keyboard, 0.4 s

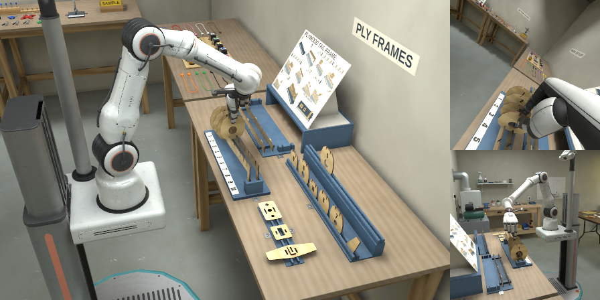R 29 881 1525, -1 99 11, -17 -11 98, 0, tips 21 56 176, 23 76 178, 9 64 89, -14 61 80, -31 59 72. Base. Camera 1051, 0 56 83, 100 0 0

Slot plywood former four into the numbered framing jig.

> f20 w1
